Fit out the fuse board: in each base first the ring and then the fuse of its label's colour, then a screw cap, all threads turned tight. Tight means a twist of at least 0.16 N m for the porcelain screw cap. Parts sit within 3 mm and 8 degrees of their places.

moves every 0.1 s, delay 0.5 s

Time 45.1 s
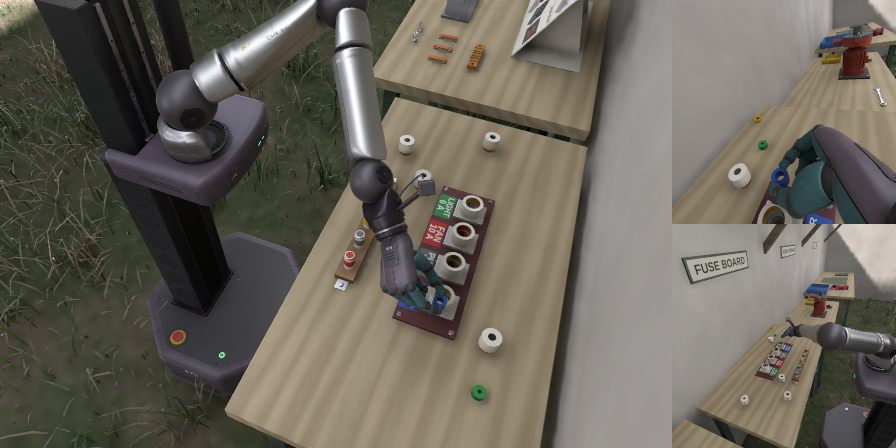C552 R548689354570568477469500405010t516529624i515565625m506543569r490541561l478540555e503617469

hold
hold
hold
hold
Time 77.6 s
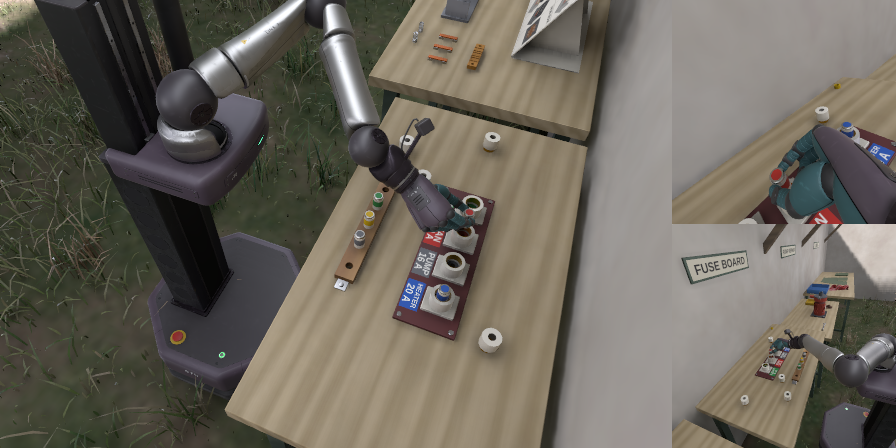C552 R566687397578560518522501402009t515528624i516560625m507545563r490543556l478542551e493633495

R499507500
R499506500
R499506500
R499506499
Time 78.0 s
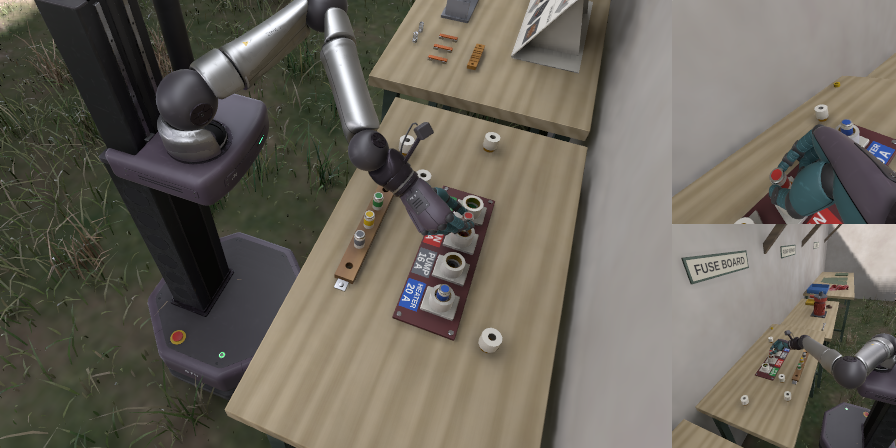C552 R566689397578560518522501402009t515528624i516560625m507545563r490543556l478542551e494634495

R499507499
R498507499
R499507500
R499506500
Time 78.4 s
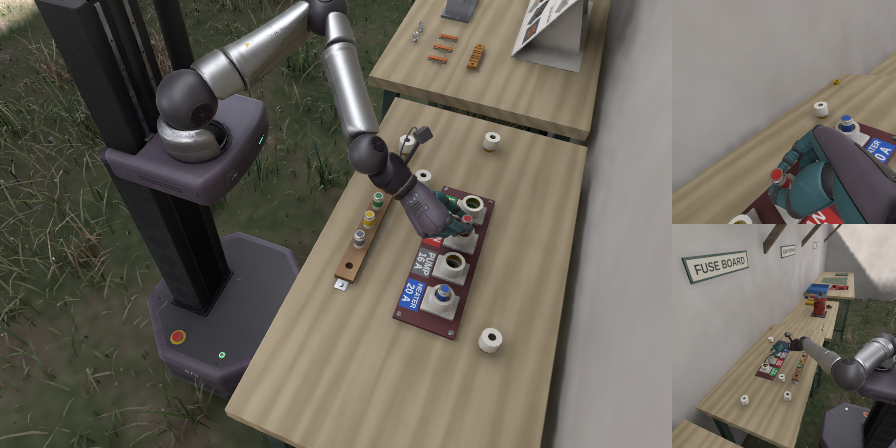C552 R566691397578560518522501402009t515528624i516560625m507545563r490543556l478542551e494637495

R499505500
Rt501511497
hold
hold
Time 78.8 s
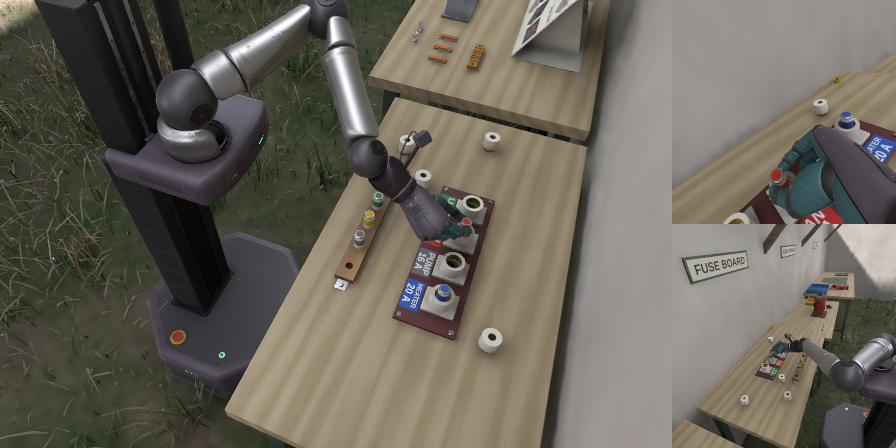C552 R566693397578560518522500402009t515528624i516560625m507545563r490543556l478542551e495639495

Rt500508498i501492498
R499498499t500503499i500497499
Rt500499500i500501500
Rt500497500i500503500
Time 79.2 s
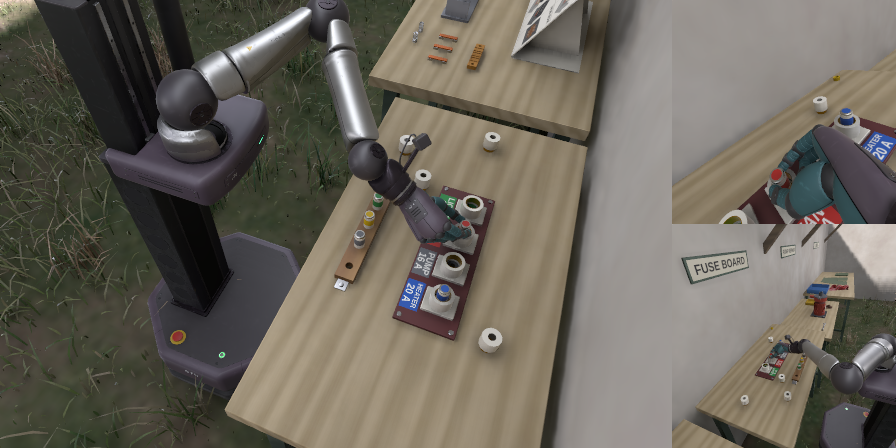C552 R566695397578560518522501402009t515528624i516560625m507545563r490543556l478542551e495641495

Rt500496500i500503500
hold
Rt501500500i500503500m500500502r500499502l500499501
Rt500501500i500503500m500499507r500498506l501498505
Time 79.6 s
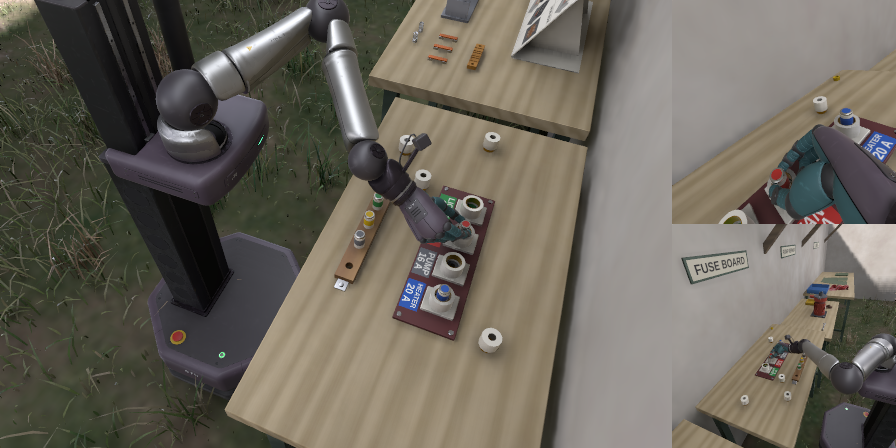C552 R566695397578560518522501402010t515528624i515561625m507545563r490543556l478542551e495641495

R498498500t500496500i500508500m500498508r500499504l500499503
R495491499500499500500m499499507r501497504l501499505
R490483499500497500500m499500505r501498504l501499504
R474480496500493500500
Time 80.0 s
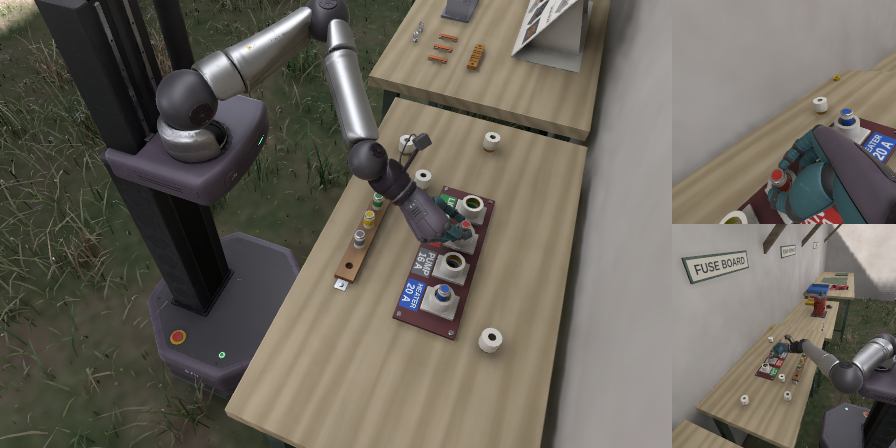C552 R566695397578560518522501402016t515524624i515565625m507545563r490543556l478542551e495641495

R457483494500488500500r500500502l500500502e509499488
R442488492500485500500r499500502l500500501
R435493492500483499500r499501501
R433495492500482499500r500501501
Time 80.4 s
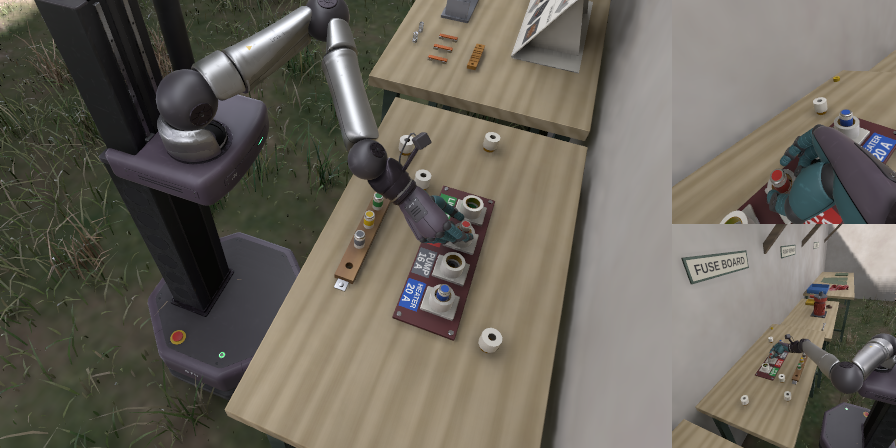C552 R566694397578560518522501402020t515522624i515571625m507543571r490541561l478540555e495640495

R433498492500482499500e531511446
R433500492500481500500e532502432
R433502492500481500500e530488420
R437503493500482499500e523475411
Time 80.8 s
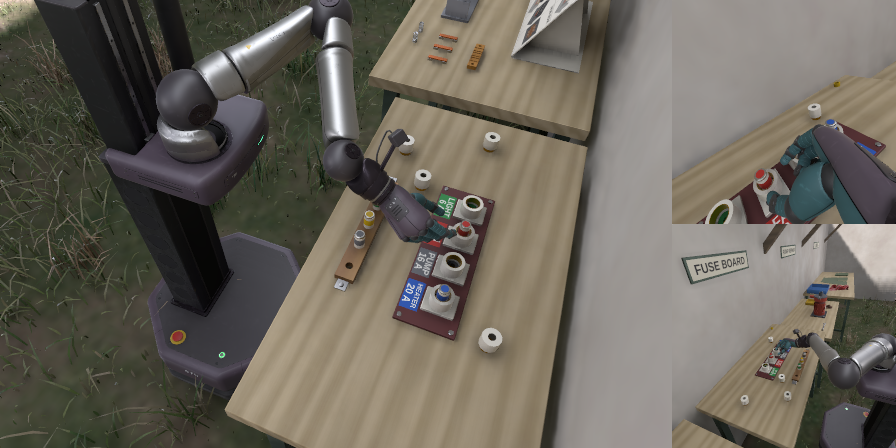C552 R556689395576560525531500405023t515520624i516573625m506543574r490539565l479539559e497638493

R442504493500484499500e515472410
R453506494500487499500e508476423
R463507495500490499500e502481435
R476507497501493500500e498486454
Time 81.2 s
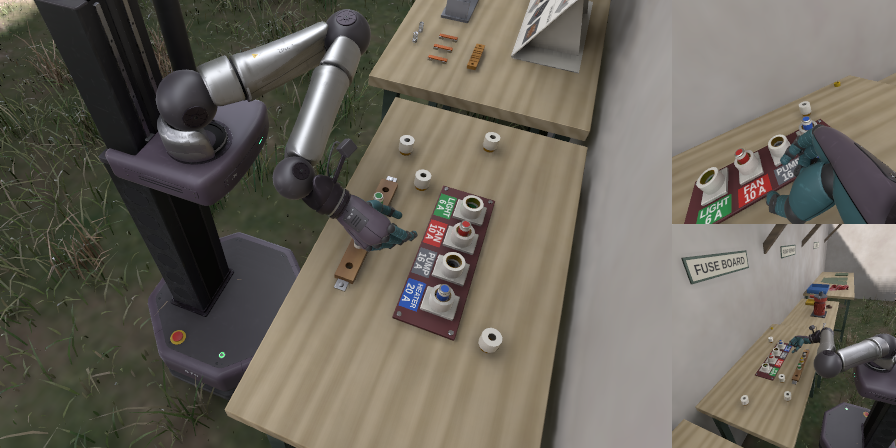C552 R533689393569560540550500414023t515520624i516573625m506543574r490540566l479539559e506641479

R485506498501495500500e498489470
Re498493484
R496502500
hold
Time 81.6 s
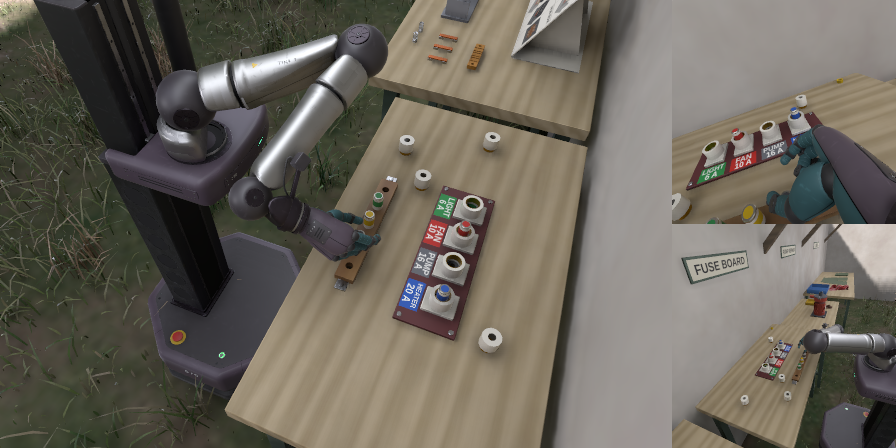C552 R517690391563560550562499422023t515520624i516573625m506543574r490540566l479539559e513633453

hold
hold
R503505503t500502500i500498500e498492501
R506511506t500506499i500494499m500500499r500500499l500500499e496486500
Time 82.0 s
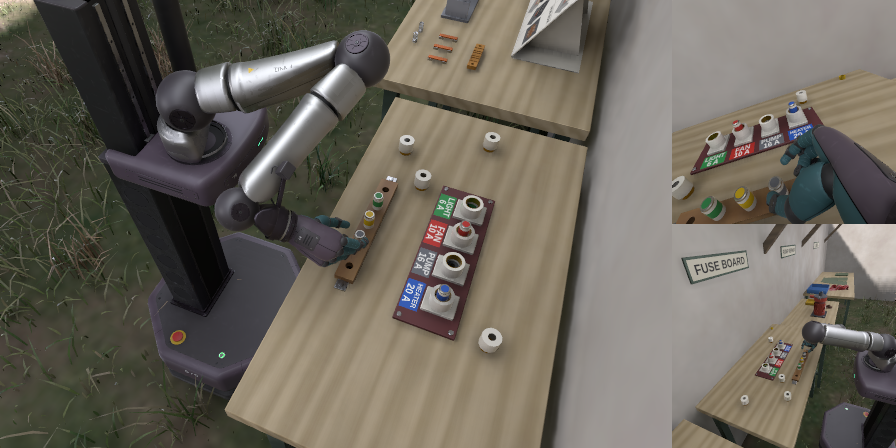C552 R511692390560559554567500426023t515520624i516573625m506543574r490540566l479539559e513629441

R507515507t500501500i500499500m500500501r500500501l500499500e496484499
R506516506t500505499i500495499m500500499r500500499l500500499e496487496
R503512504t500500501i499500500m500500501r500500501l500500501e497490495
R502508502t500504499i500495499m500500499r500500499l501500500e496490493
Rt500498501i500502501m500501501r500500501l500500501
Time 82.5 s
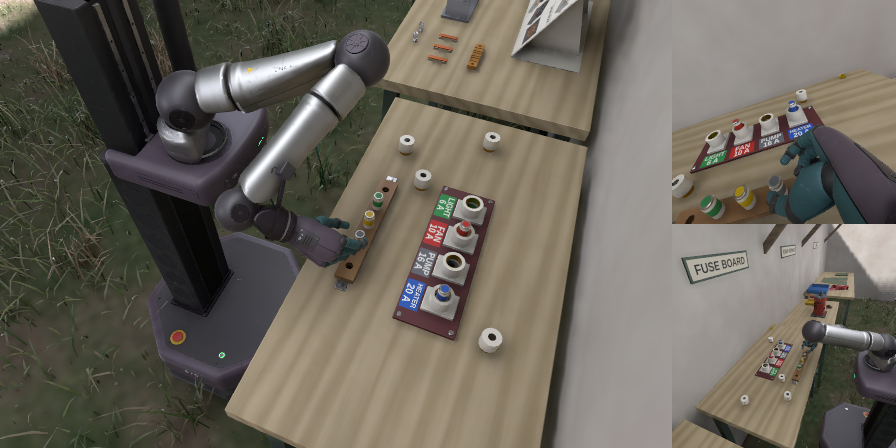C552 R511692390559559554568500426023t515521624i516573625m506543574r490540566l479539559e513629440

R499502500i500501501
Rt500498501
hold
hold
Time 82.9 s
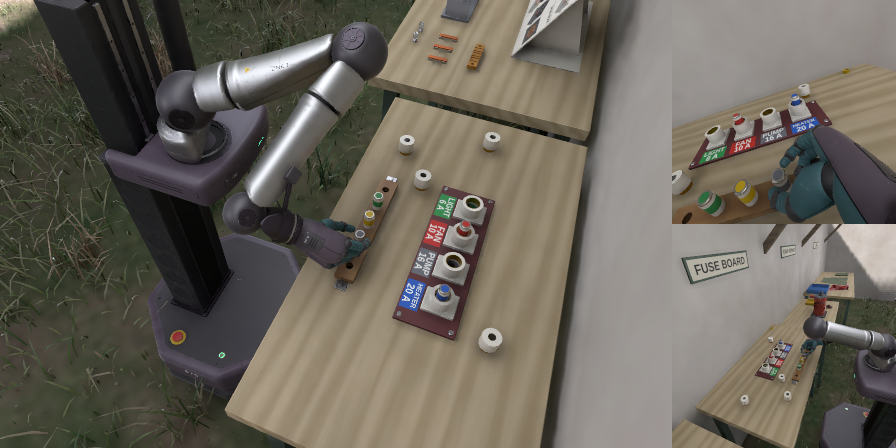C552 R513697392559559554568500426016t515525624i515569625m506543574r490540566l478539559e511624439

hold
Rt500506500i500494500
hold
Rt500506500i500494500
hold
Rt500504498i500494498m500500499r500500499l501500499
Rt500508497i501490497m500500497r500500497l501500497
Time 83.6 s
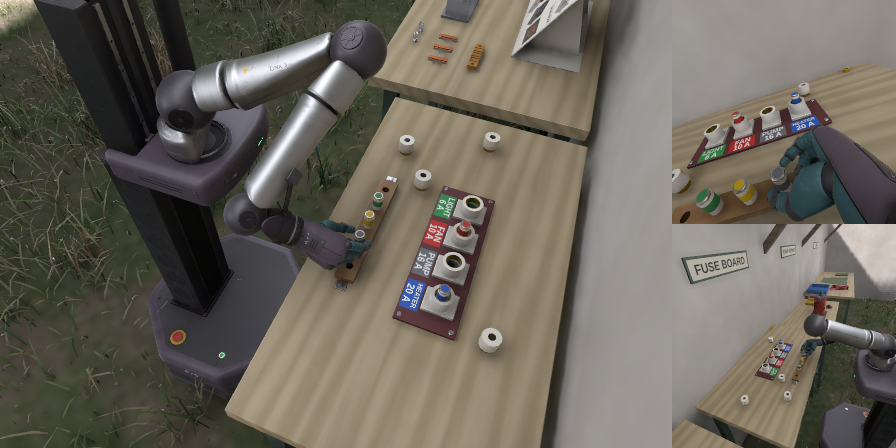C552 R513698393559559554568500426018t515524625i515570626m506544574r490540566l478539560e511623438

Rt501511496i502488496
Rm500500497r500500497l501500497
R499497500m500500497r500500497l501500498
R499492500i501490497m500500497l500500498e495487500
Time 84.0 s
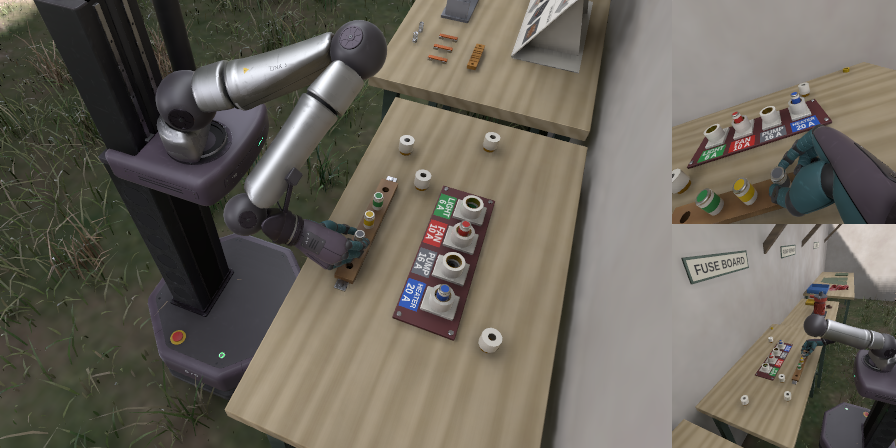C552 R513698393559559554568500426010t515530625i515564626m506544574r490540566l478539560e511623438

R500484499500501500500m500500497r500500497l500500498e489472502
R502475499500502500500e484463508
R510469496500505500500m500500497r500500497l500501498
R524466492500511500500
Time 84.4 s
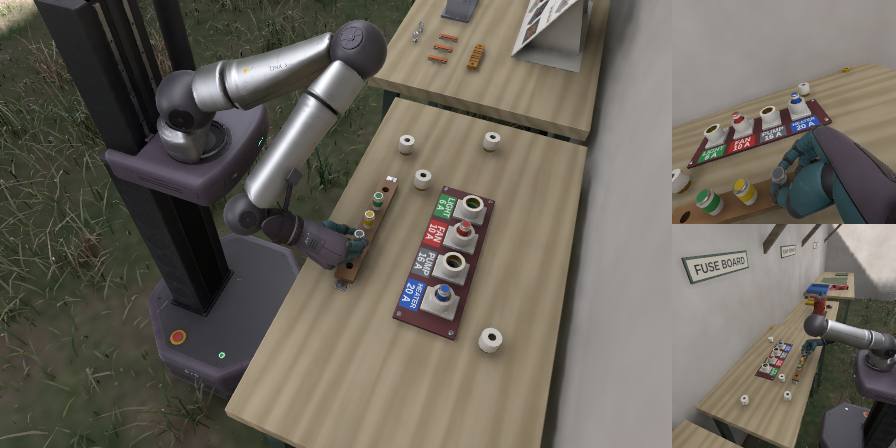C552 R513698393559559554568500426008t515530624i516562625m506544571r491540563l479539556e511623438

R538469488499517500500m500500497r499501498l500501498
R547475485499521500500e477473560
R551482484500523500500m500501498l500501499e479483558
R552487484500524499500m500501498r500501499l500501499e482492553
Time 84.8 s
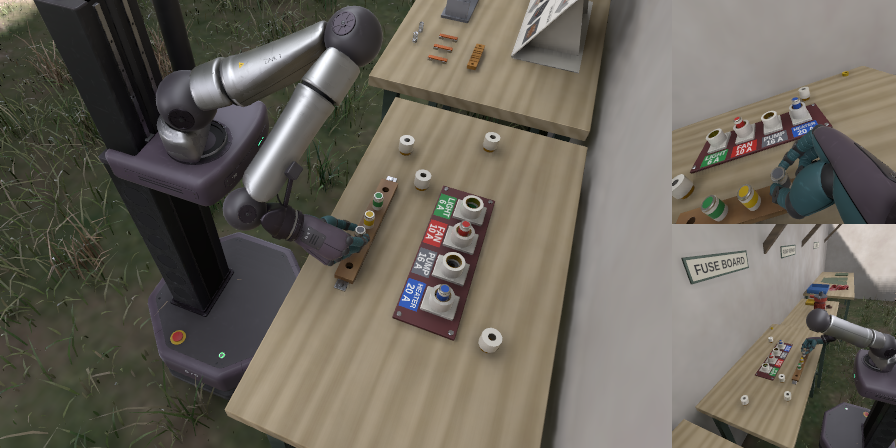C552 R514694392560559554567500426008t515530624i515562625m506544567r491540560l479539554e508617438

R553492484500524499500e487504551
R553495484500524499500e492512547
R552498485500523500500r500502499
R549501486500522500500
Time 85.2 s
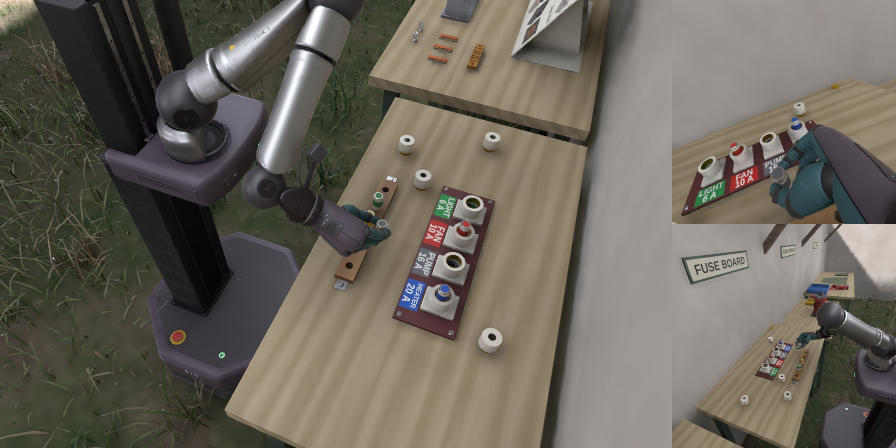C552 R525685389567560543554500416008t515530624i515562625m506544564r490541557l479541552e501605451

R542505488500519500500
R534508491500516500500
R523510493499511500500
R513509496
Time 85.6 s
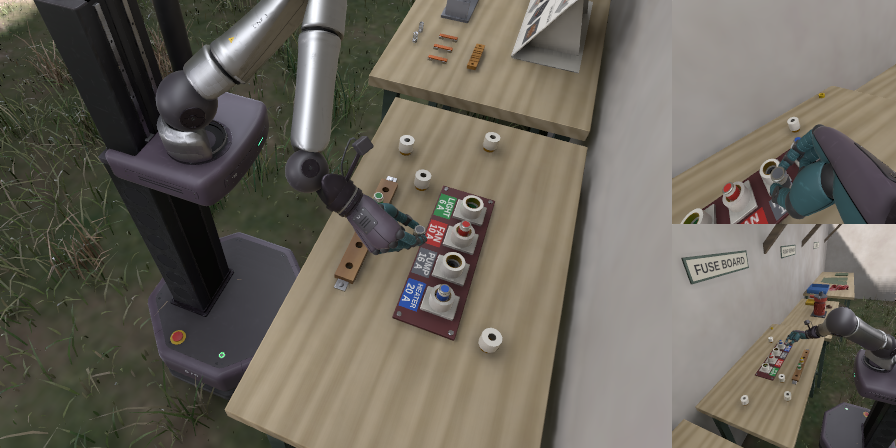C552 R542682383576560525531500405008t515531624i515562625m506545562r490541556l478541551e496604467

R505507497
R501504499
R499502499500501500500
hold
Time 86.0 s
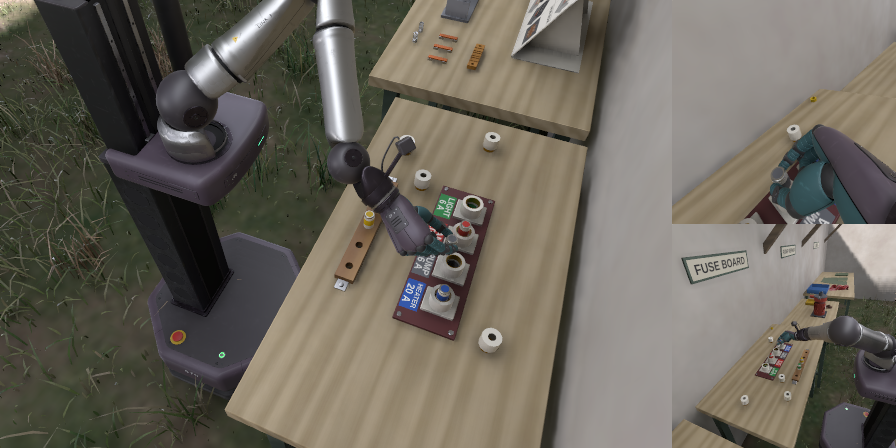C552 R556684380579560510512500401008t515531624i515562625m506545562r490543556l478541551e496608475

hold
hold
hold
R499501500
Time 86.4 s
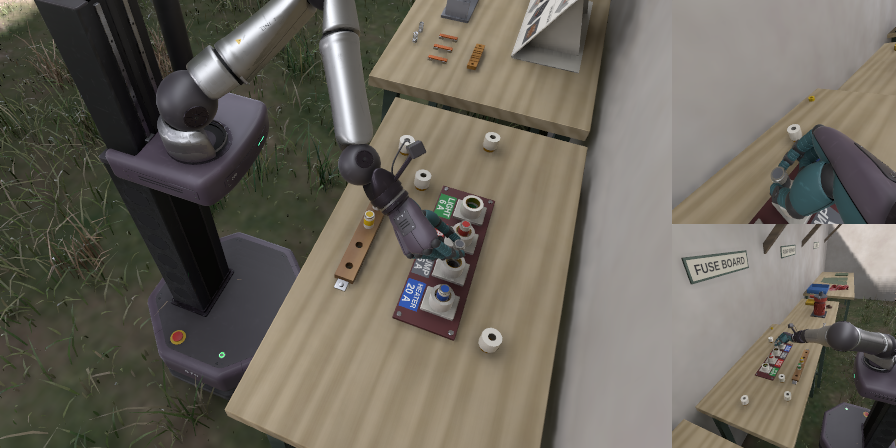C552 R558686379580560506508499400008t515531624i515562625m506545562r490543556l478541551e497612477

R499504500
R499506500
R499507500e505513504
R499506500e505516506
R499507500e506519507
R499506500e505516505
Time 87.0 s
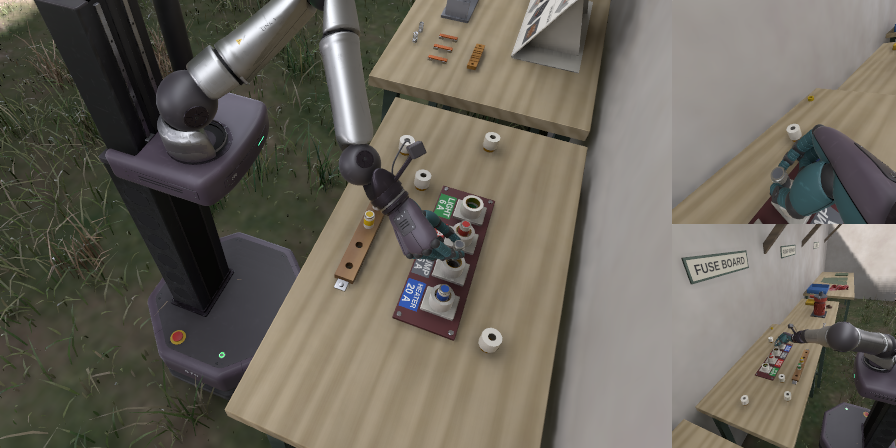C552 R558686379580560506508500400008t515531624i515562625m506545562r490543556l478541551e497613477

R499507499
R499506499
R499507499
R498507500
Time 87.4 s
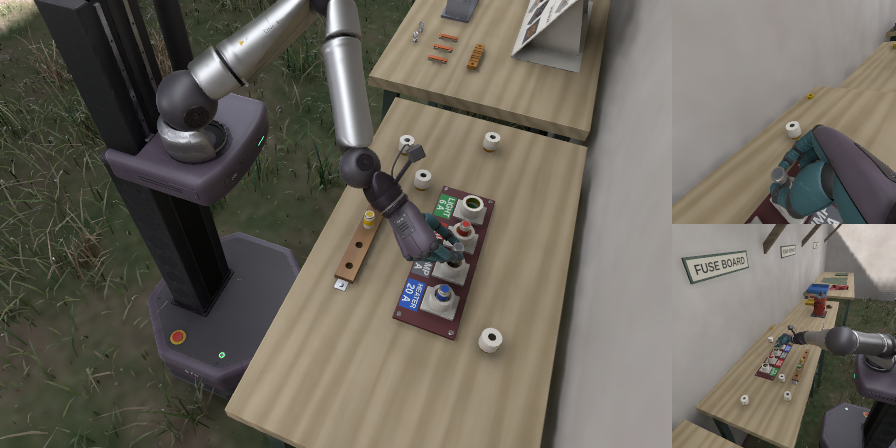C552 R558689379580560506508500400008t515531624i515562625m506545562r490543556l478541551e498616478

R498507500
R498507500
R499506500
R499505499
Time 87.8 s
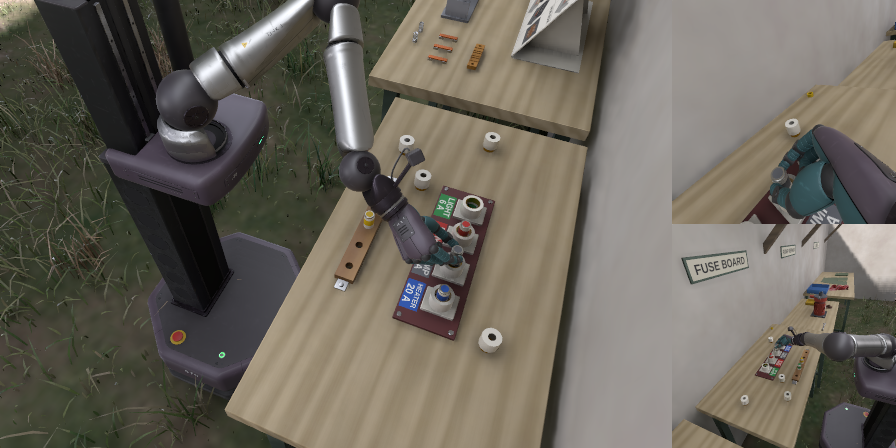C552 R559691379580560506508500400008t515531624i515562625m506545562r490543556l478541551e500620479

R499504499
R499503499
hold
hold
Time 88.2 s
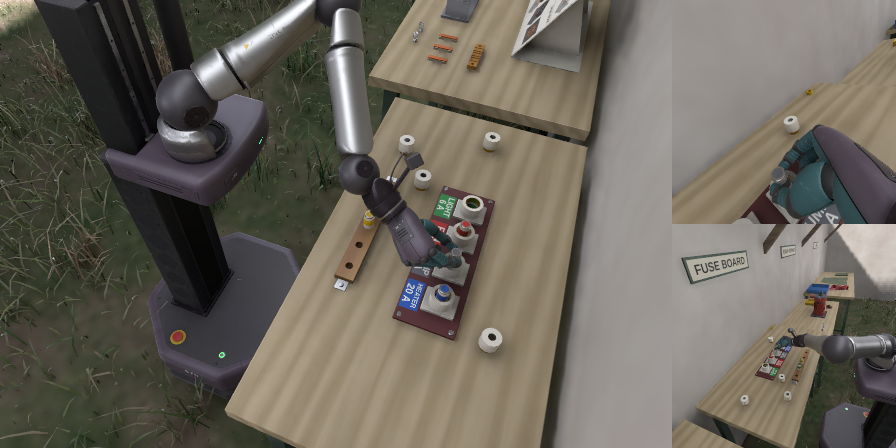C552 R558693379580560506508500400008t515531624i515562625m506545562r490543556l478541551e501623480

hold
R499499500t501508499i501492498
R499498500t500503499i500497499
Rt500499500i500501500
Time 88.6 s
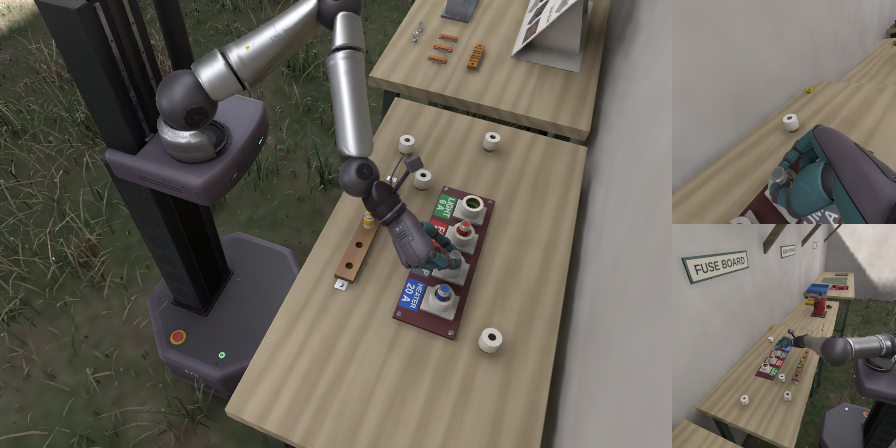C552 R558695379580560506508500400008t515531624i515562625m506545562r490543556l478541551e501624480

Rt500497500i500503500
hold
hold
Ri500502500m500499503r500498502l500499501
Rt500499500m500498507r500499504l500499503
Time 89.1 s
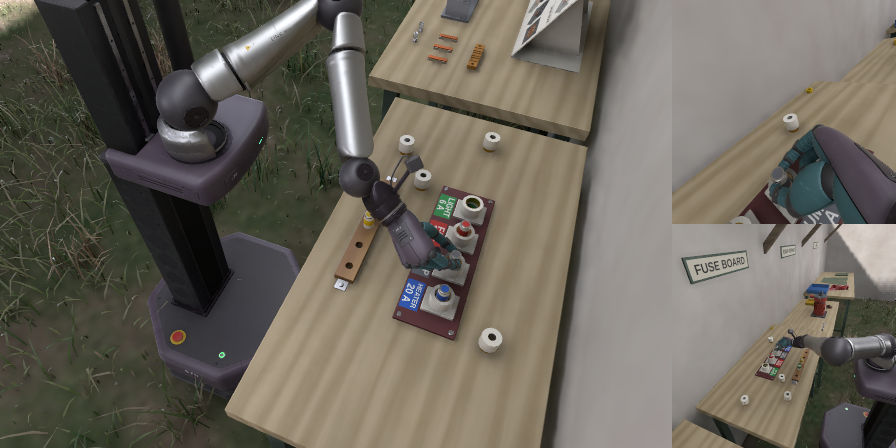C552 R559695379580560506508500400010t515530624i515563625m506545562r490543556l478541551e501625480

R498498500t500494500i500506500m500498507r500497505l501497504
R497489501t500493500i500506500m500500504r500499506l501499505e496497506
R493479506500503500500m500500502e488493516
R483473520500509500500m500500504r500501503l500500503e473495541
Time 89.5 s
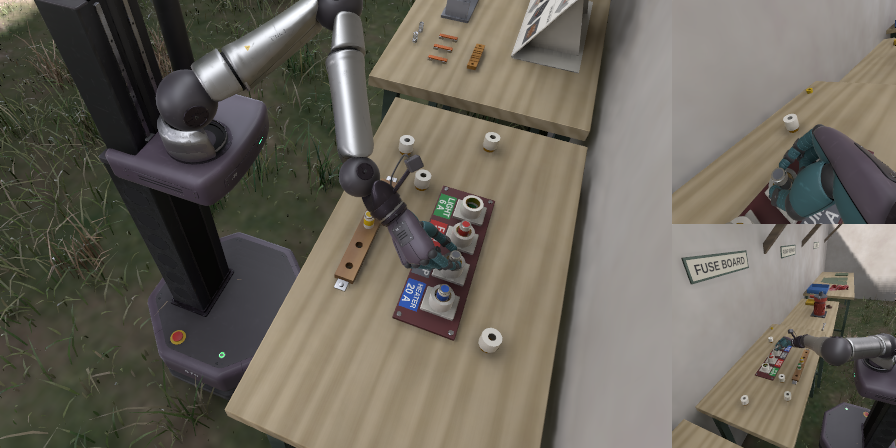C552 R559695379580560506508500400013t515527624i515566625m506545563r490543556l478541551e501624480

R471473536500517499500m500500504r500500502e454497563
R461479549500522499500r500500502l500500502e438498575
R456485554500525499500e427491571
R454491555500526499500e422476555
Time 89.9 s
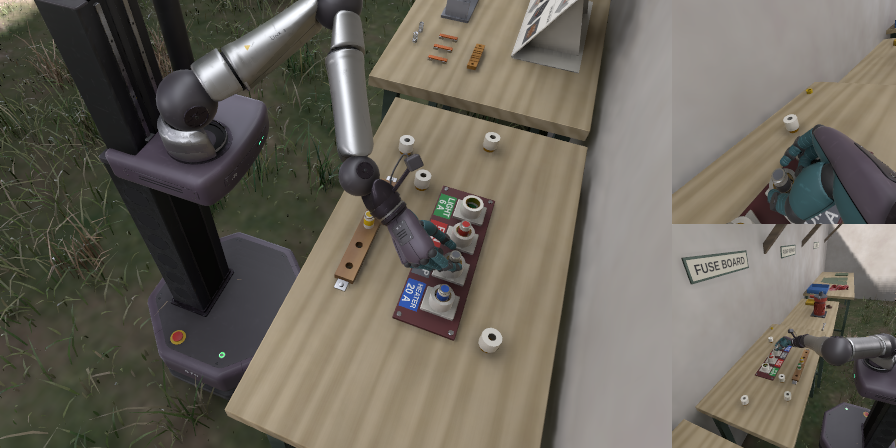C552 R558693379580560506508500400021t515522624i515572625m506543570r490540562l479539556e501624480

R454495554500526499500m500500501e423458533
R455500555500526499500e429444511
R456504555500526499500e441439493
R459508553499524500500e457445483
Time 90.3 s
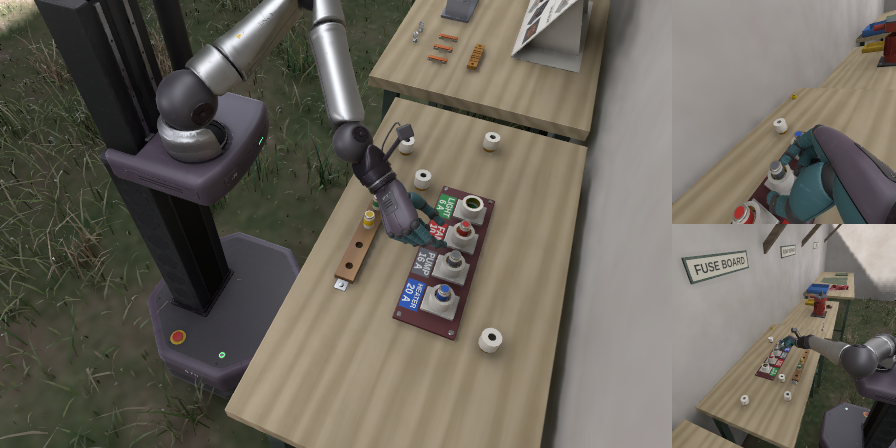C552 R550686389580560493491500400023t515520624i515573625m506543574r490540565l478539559e489623495

R462512549499522500500e474456478
R469515539500518501500e490471481
R477516529500514500500e500483485
R486515518e506493491
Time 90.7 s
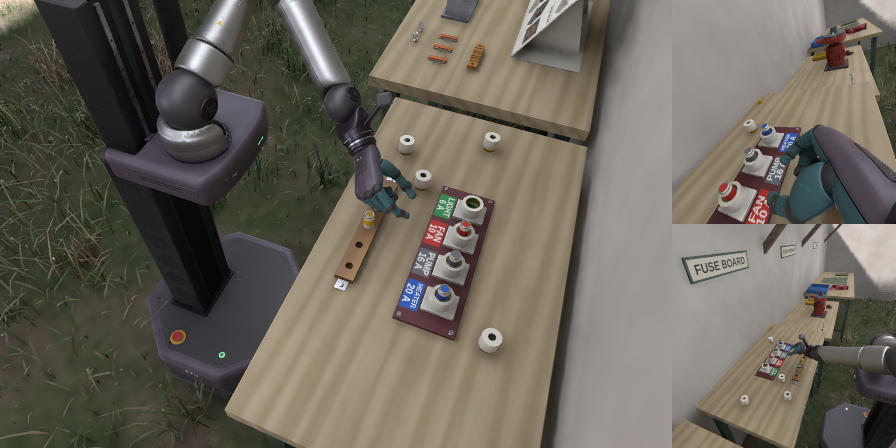C552 R535685405575559472464501407023t515520624i515573625m506543574r490541566l478539559e466613508

R492513510500505500500e507500497
Re505502499
R498504501
hold
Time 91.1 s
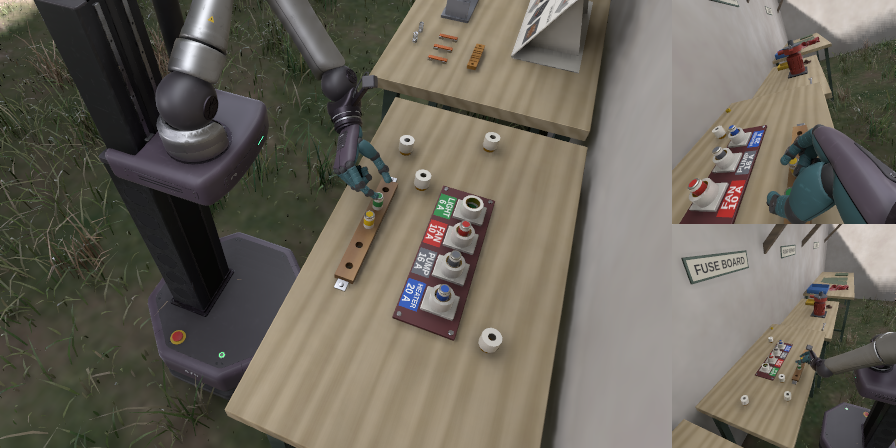C552 R523688418567559455444500417023t515520624i515573625m506543574r490541566l478539559e454598503

hold
hold
R503505496t500501500i500498500
R506510493501500501500t501506499i501494499m500500498r500500499l501500499
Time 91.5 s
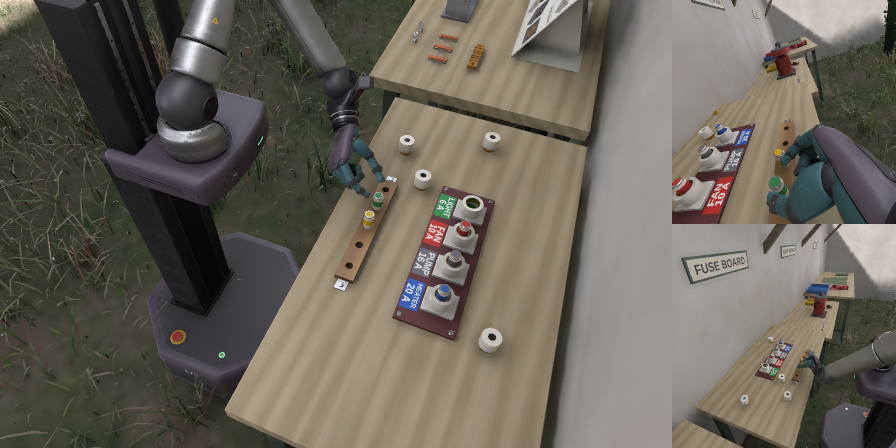C552 R521692422564559451439500421023t515520624i515573625m506543574r490541566l478539559e456597501

R508515492t500501500i500499500m499500500r500500501l501500500
R506516493t500505500i500496500m500500499r500500499
R504513495t500499500i499500500m500500501r500500501l500500501e515506498
R501509498t500505500i500495499m500500499r500500499l500500499e511501495
Rt500499500i500501500m500500501r500500501l500500501e507498494
Rt500499501
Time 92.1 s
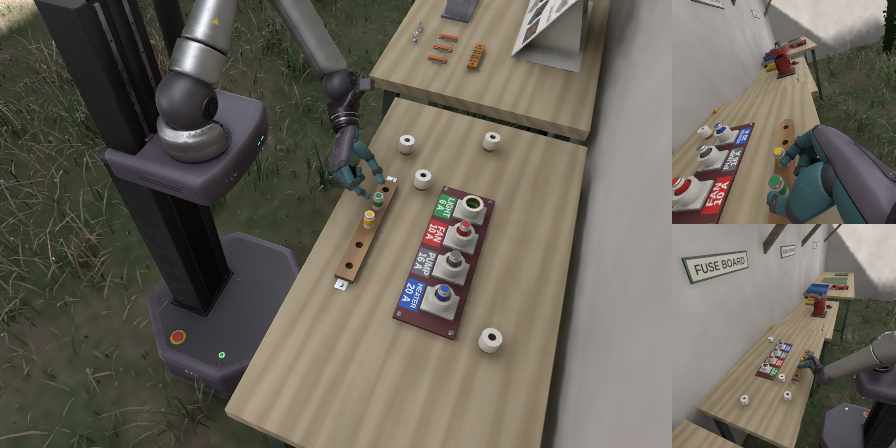C552 R521693421564559451439500421020t515522624i516571625m507543574r490541565l479539559e458598502

Rl500500501
hold
hold
Rt500506500i499495500
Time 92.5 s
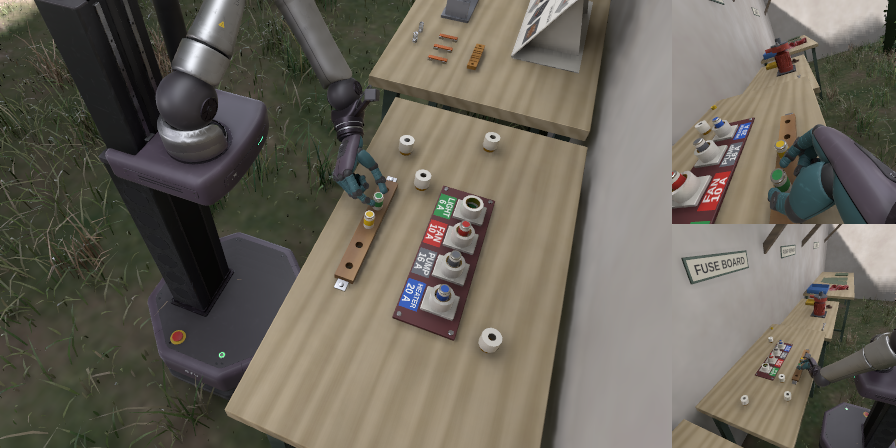C552 R523698420564560451439500421016t515525624i515568625m506543574r490541566l479539559e463601501

Ri500491501
Rt500506500i500496500
Rt500505500i500495500
Rt500504499i500495499r500500499l500500499
Rt500507497i501490497m500500497r500500497l500500498
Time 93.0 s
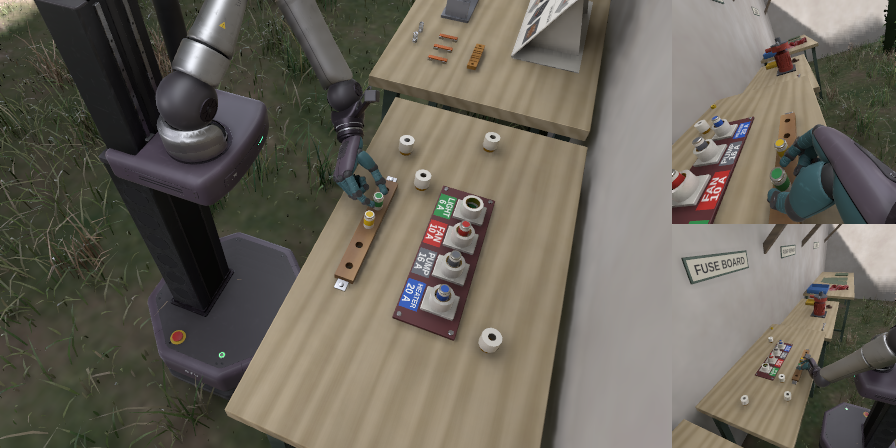C552 R523698420564560451439500421018t515524625i516570625m506543574r490541566l479539560e464601501

R499499499t501511497i502487496l501500497
R499494499t501511497i502489497m500500497r500500497
R499488499t501513497m500500497r500500497l501501497
R501479499500499500500i502489497m500500497
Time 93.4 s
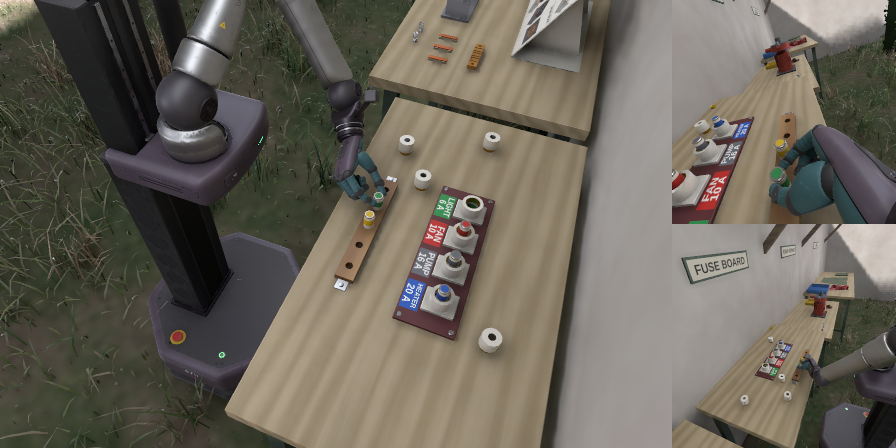C552 R523698420564560451439500421009t515530625i515564626m506543574r490541566l479539560e464601501

R505472498500498500500m500500497r499500497l500500498
R520468496500492500500m500500497r499500497l500500498e487479487
R535467494500486500500e492483488
R548472493500481500500m500500497r500501497l500501498e499492492
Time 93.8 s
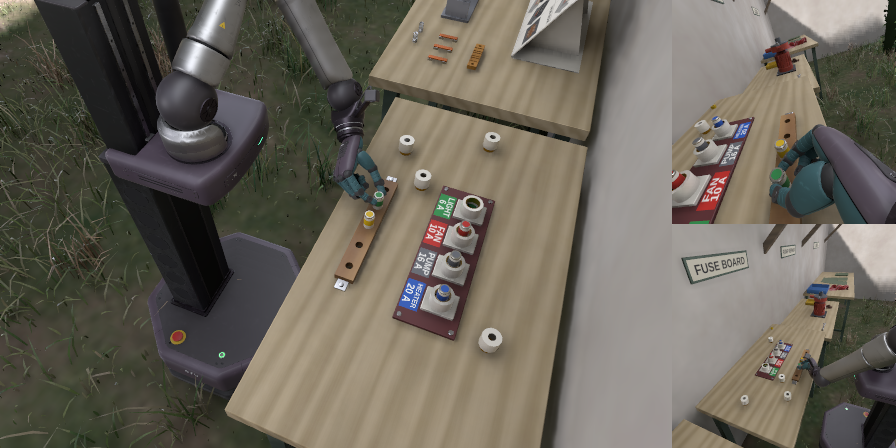C552 R523698420564560451439500421008t515530624i516562626m506543571r491541563l479539557e464600500

R555478492500479499500e507499495
R558485491500477499500m500500497l500501498e514507499
R559490491500477499500e520515503
R559494491500476500500m500501498r500501499l500501499e524523508
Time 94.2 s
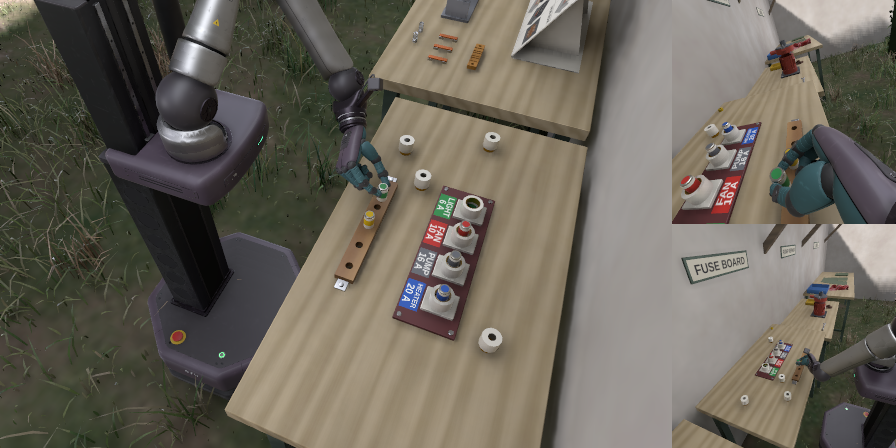C552 R526690419565560454442500418008t515530624i516562626m507544567r490540559l479540554e460594497

R558497491500477500500
R556500491500478500500
R551504492500480500500
R541507493500483500500
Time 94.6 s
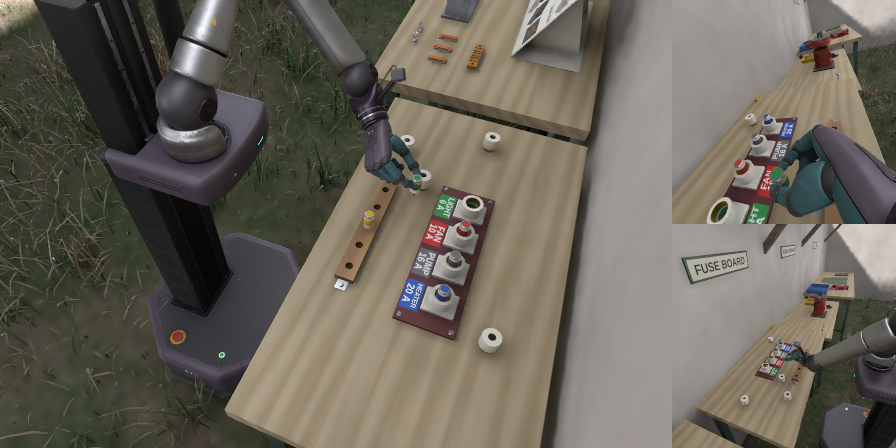C552 R544683418574560470462500407008t515530624i516562626m507544564r490541557l478541552e461592494

R531509496500487500500
R518509498500491500500
R509508500
hold
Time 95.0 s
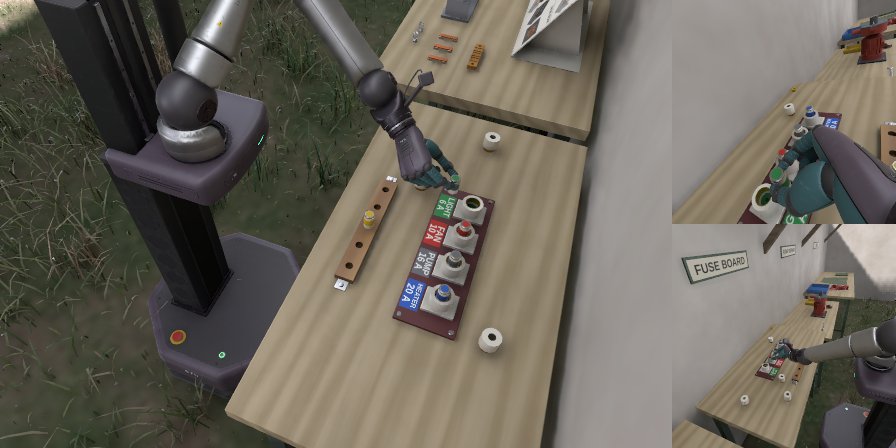C552 R563682416579560488485500401008t515530624i516562626m507545563r490542556l478542551e469600497

hold
Rt502512497r500501499
R499500499
hold
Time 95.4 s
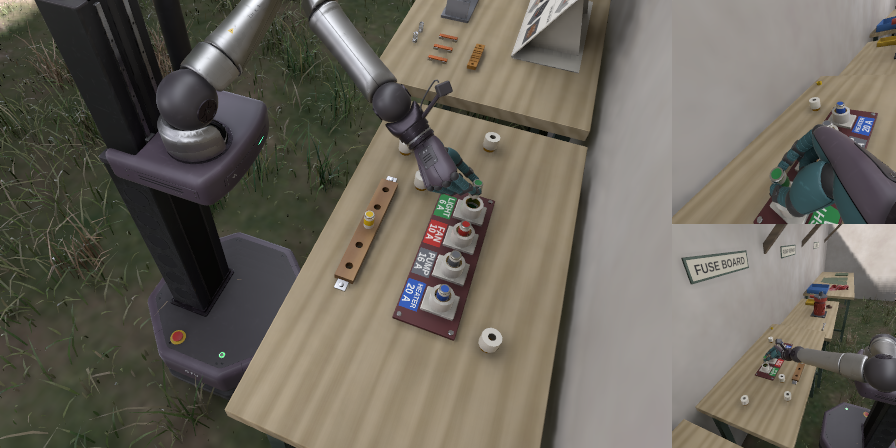C552 R573685416580560499499500400008t515530624i516562626m507545563r490542556l478542551e477623507

hold
hold
hold
R499502500
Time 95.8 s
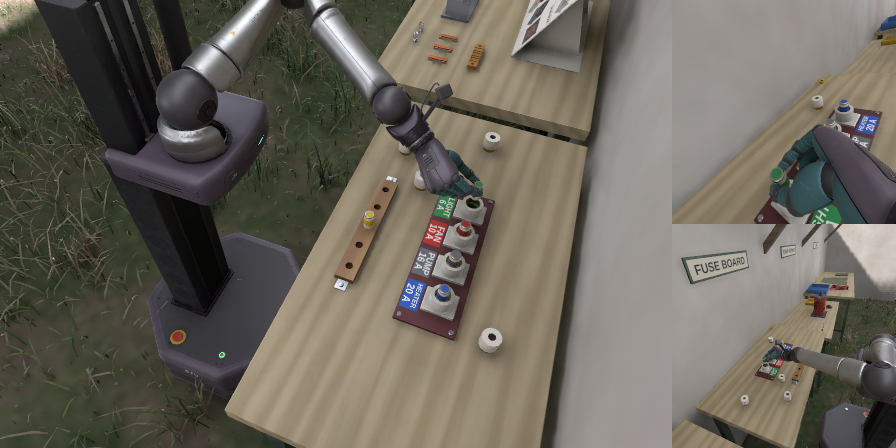C552 R573686416580560500500500400008t515530624i516562626m507545563r490543556l478542551e477629509

R498504500
R498506500
R498506500
R499506499
R499507499
R499507499
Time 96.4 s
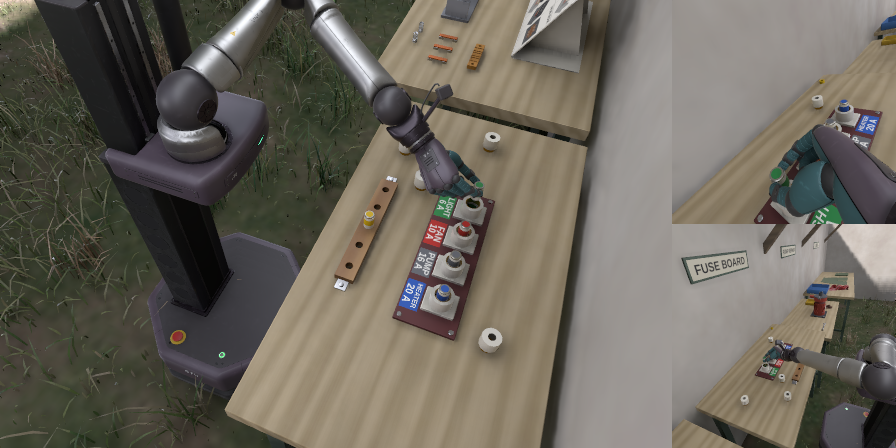C552 R573686416580560500500500400008t516530624i516562626m507545563r490543556l478542551e477629508

R499507499
R499506500
R499507500
R499507500
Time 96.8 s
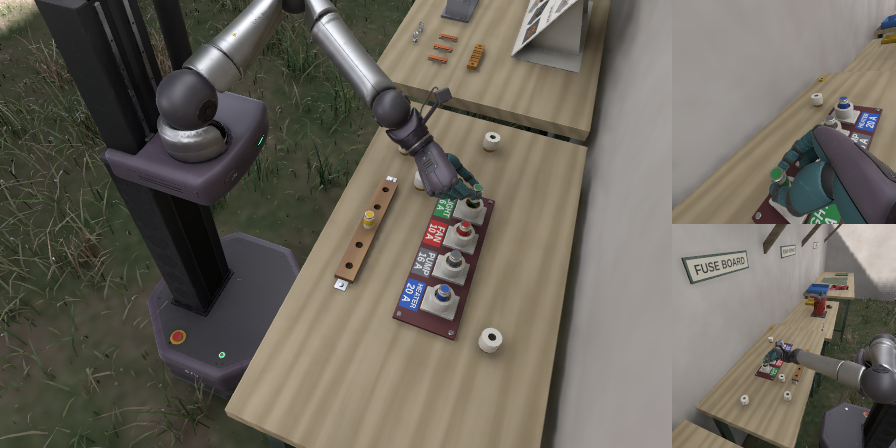C552 R573689416580560500500500400008t516530624i516562626m507545563r490543556l478542551e478632509

R498507499
R498507499
R498507499
R499498500
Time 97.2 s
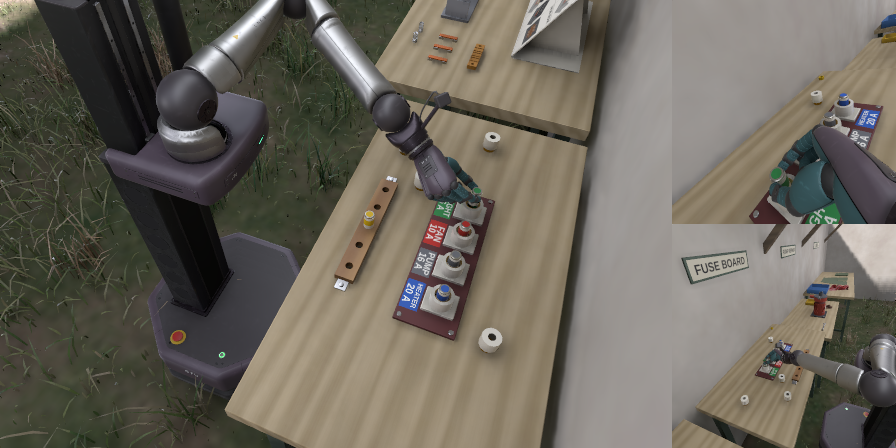C552 R573691416580560500500500400008t516530624i516562626m507545563r490543556l478542551e478636510

hold
hold
hold
hold
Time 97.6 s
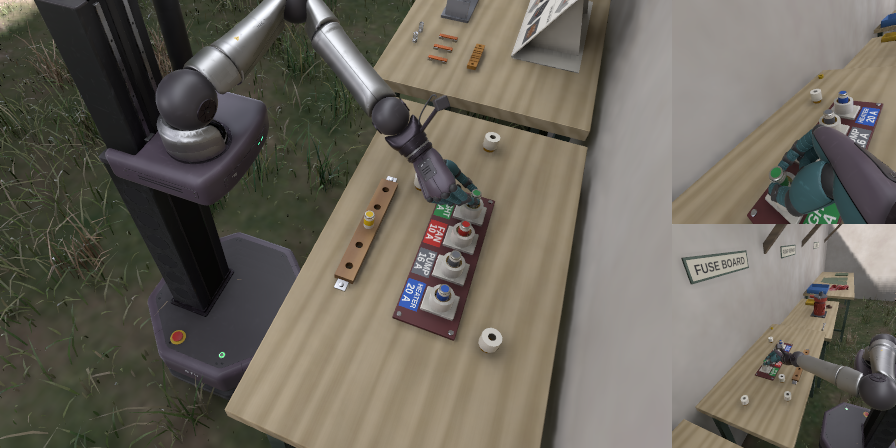C552 R573693416580560500500500400008t517531625i516562626m507545563r490543556l478542551e478639510

hold
R499498500t499510497
R499497500
R498497500
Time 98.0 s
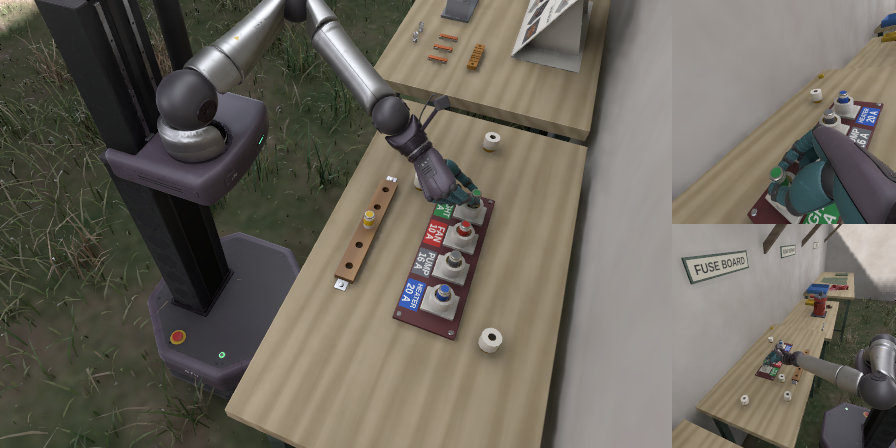C552 R573692416580560500500500400008t517531625i516562626m507545563r490543556l478542551e478638510

hold
hold
R498499500t501512497
hold
hold
